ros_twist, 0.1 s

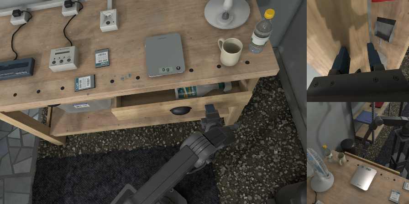R 553 55 33, 63 63 -46, -33 -33 -89, 40. Camera 182 -128 1068, 22 37 -90, 65 -75 -15

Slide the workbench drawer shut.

twist: {linear: {x: 0.131, y: 0.131, z: -0.014}, angular: {x: 0.26, y: -0.30, z: 0.01}}
gripper: {position: 0.041}
